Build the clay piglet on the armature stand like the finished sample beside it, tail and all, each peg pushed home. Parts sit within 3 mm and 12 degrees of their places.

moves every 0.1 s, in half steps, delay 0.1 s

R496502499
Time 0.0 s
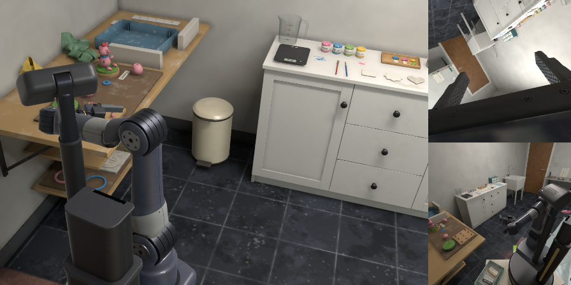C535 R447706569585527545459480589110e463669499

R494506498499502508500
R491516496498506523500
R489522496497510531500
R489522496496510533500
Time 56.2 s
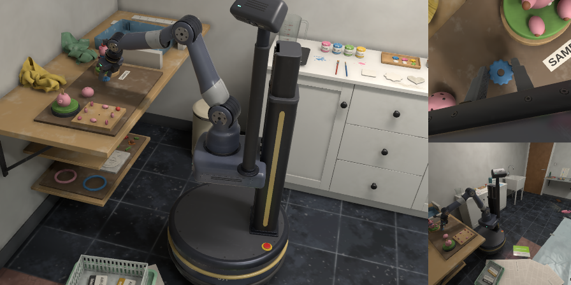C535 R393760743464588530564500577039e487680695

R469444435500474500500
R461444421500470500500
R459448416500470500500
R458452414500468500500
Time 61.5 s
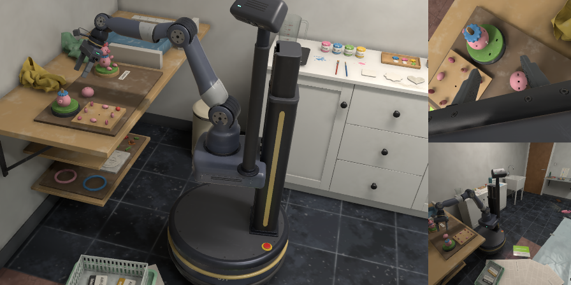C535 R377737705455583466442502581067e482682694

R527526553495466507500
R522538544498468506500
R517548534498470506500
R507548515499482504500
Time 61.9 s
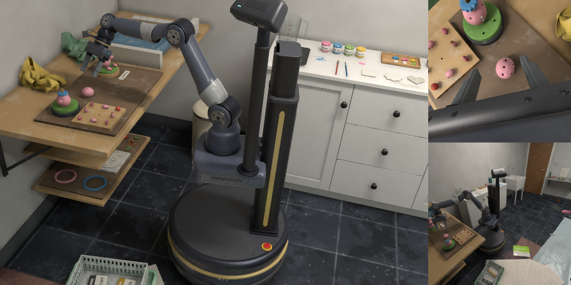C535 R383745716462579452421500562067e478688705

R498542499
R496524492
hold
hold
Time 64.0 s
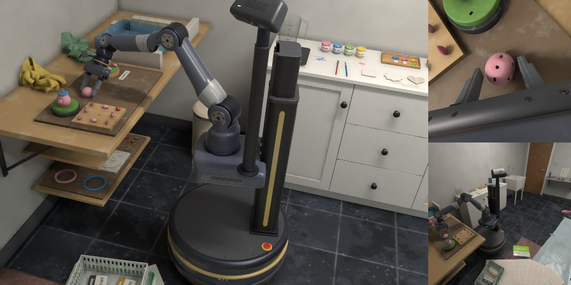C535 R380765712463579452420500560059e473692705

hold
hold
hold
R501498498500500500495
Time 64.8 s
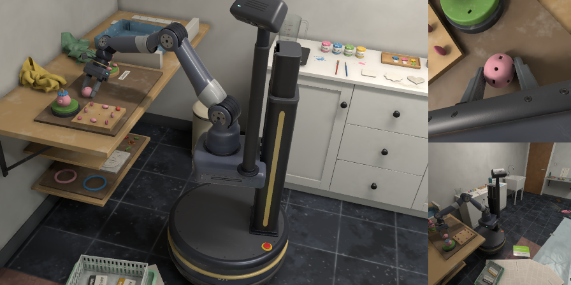C535 R380766712464580451420501560047e472692705

hold
R503496499500500500495
R503486499500500500504
R501472498
R500456496502502501500
R497446490500504500500
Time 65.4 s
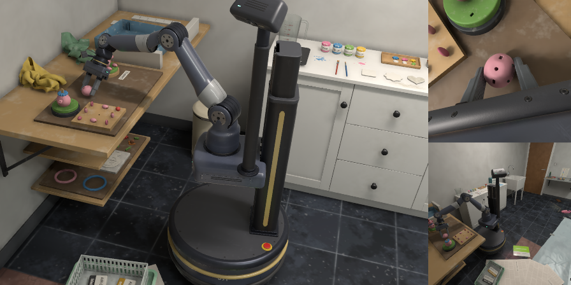C535 R380762712464580452420500560046e474691704

R489434479500510500500
R481430465499518502500
R474428450499524502500
R469428439500528500500
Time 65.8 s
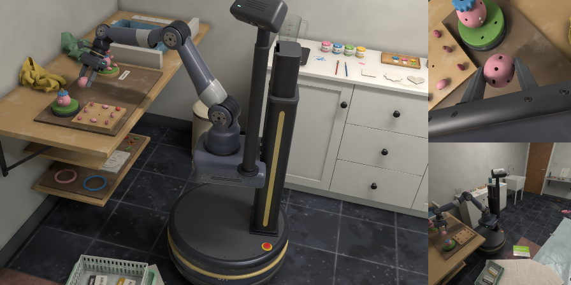C535 R376748706459580456427500568046e477686698

R465430433500530500500
R464436431499530502500
R464446431499532502500
R466458432499532502500
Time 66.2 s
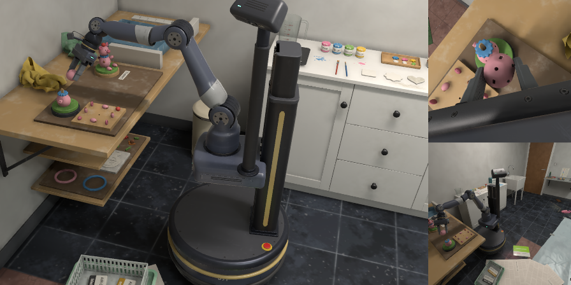C535 R368734691450580466444500583046e479683689

R472486443499528502500
R479514458500520500500
R490528481498510499500
R498528495
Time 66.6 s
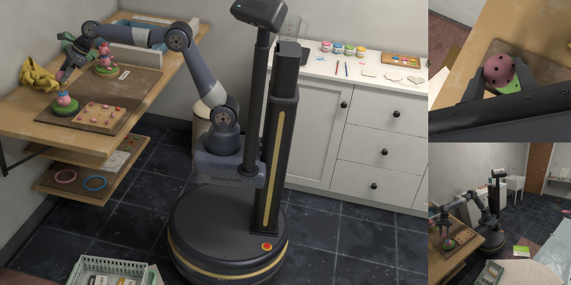C535 R362733680444579476460500592046e478683684

R502516501499502502500
hold
hold
hold
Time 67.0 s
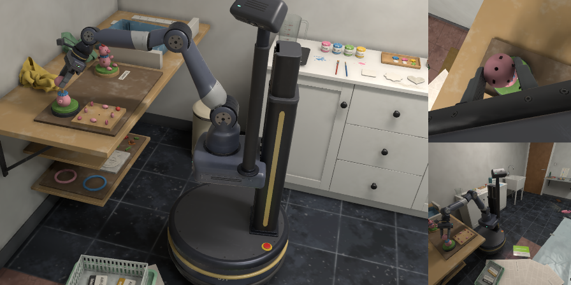C535 R362736680443579477462500592046e479683684

R501504503496502499500
R503512503494504500500
R503518503
R502516501497500501500
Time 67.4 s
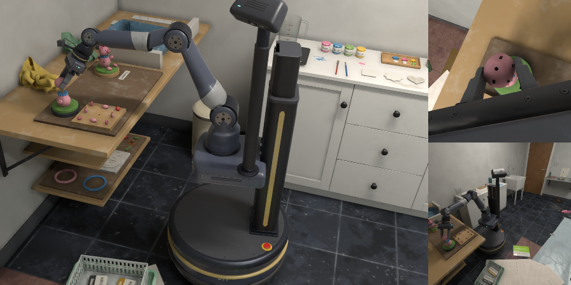C535 R362738680443578475463502593046e478683684

R502510501
hold
hold
hold
R502506501500500500492
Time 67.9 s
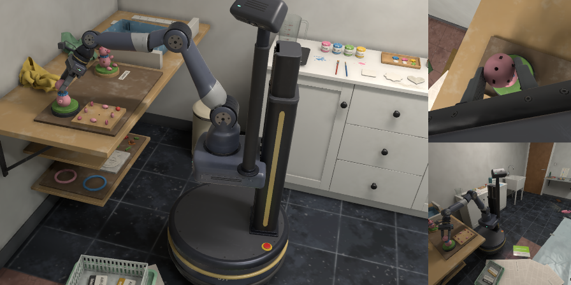C535 R362740680443578475463503593046e478683684

R502516501499498502500
R502518501
R502512501500502500500
R501504503500516500500
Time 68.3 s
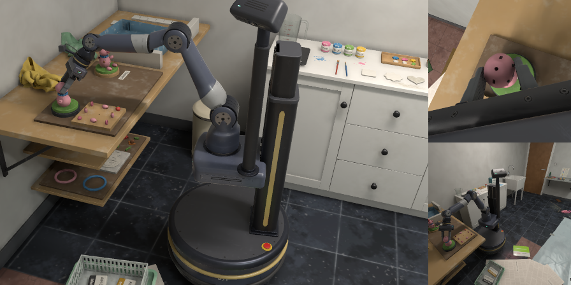C535 R362743680442578474463503593046e478683685

R499500502500528500500
R499500502498534499500
R499500504498538499500
R500500504498538499500
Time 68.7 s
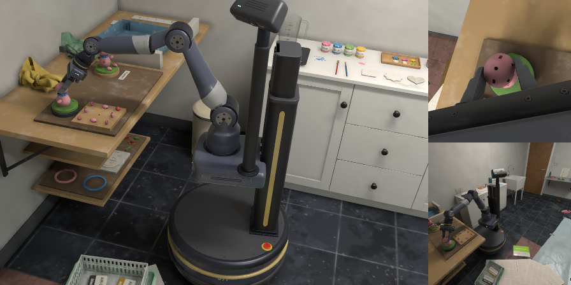C535 R361743681438578488484502599046e480682682

R500498504498538499500
R500498504498538499500
R500498504497538501500
R500498504499538502500
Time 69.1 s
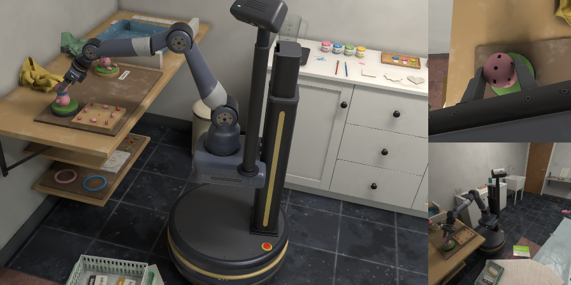C535 R361743682437578505511503599046e481682678

R501498503500538500500
R501498503500538500500
R499498504500536500500
R500500504498536499500
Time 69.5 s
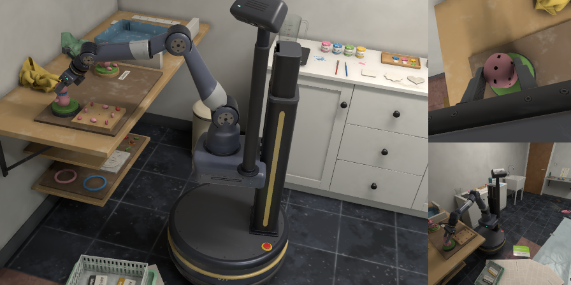C535 R361743682440577520534502594046e479682676

R502500505497538501500
R502500505497538501500
R503500503498538499500
R503500503498538499500
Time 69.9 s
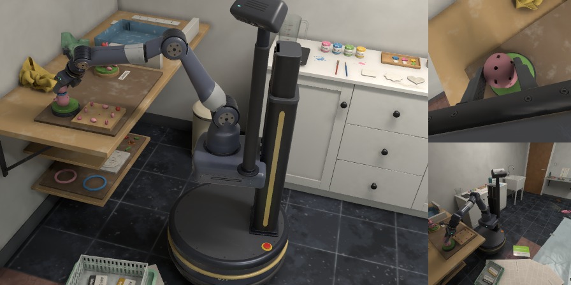C535 R361743683447578535557502582046e475685673

R502500505499538502500
R502500505499536502500
R505500504497536501500
R505500504498538499500
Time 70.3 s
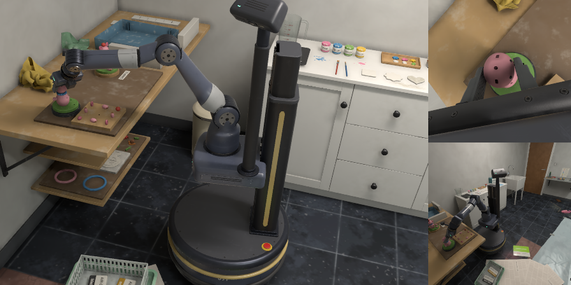C535 R361743684458577547577502564046e470690669

R503500503498534499500
R504500501499522502500
R504500501499510502500
hold
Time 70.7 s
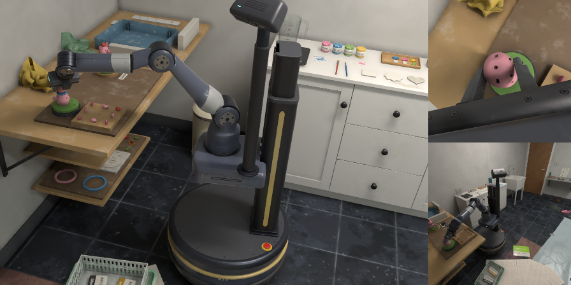C535 R361743684467577555587502549045e463696667

hold
R503500503498514499500
R503500503498526499500
R503500503497532501500
